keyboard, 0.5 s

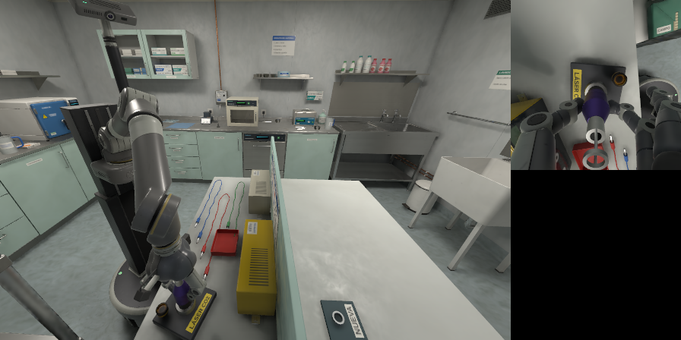R -200 531 296, 0 100 0, -95 1 31, 37, tips 0 -31 175, 30 95 176, 0 29 177, -30 108 170. Base. Camera 1506, 0 46 89, 100 -1 0

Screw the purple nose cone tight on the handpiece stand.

> e7 x15
